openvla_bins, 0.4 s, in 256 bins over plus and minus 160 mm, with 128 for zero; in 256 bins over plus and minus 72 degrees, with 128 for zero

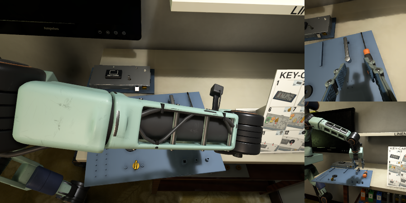R 128 56 592, -10 1 100, 99 -12 10, 53. Base. Camera 613, 3 -59 -81

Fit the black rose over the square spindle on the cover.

43 153 116 95 128 118 99 128 128 128
